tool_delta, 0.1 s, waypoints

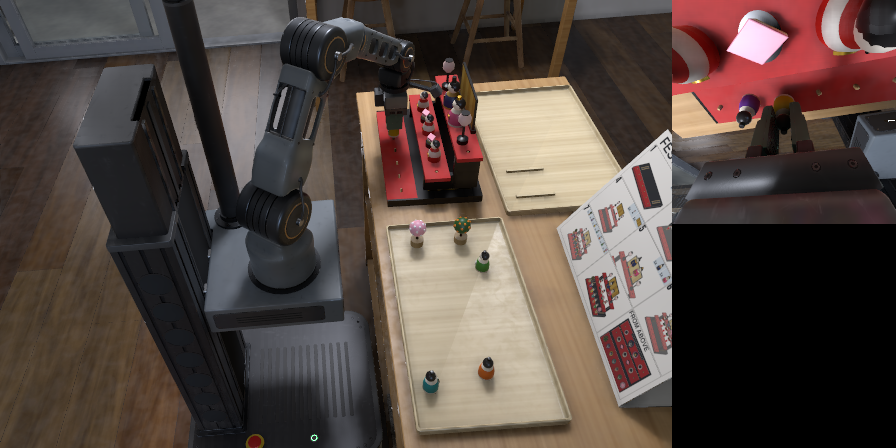R 95 885 1216, 0 100 0, 3 0 -100, 17. Base. Camera 962, -4 72 70, 100 6 0

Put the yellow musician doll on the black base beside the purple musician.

R500500501500500500494 B500500500
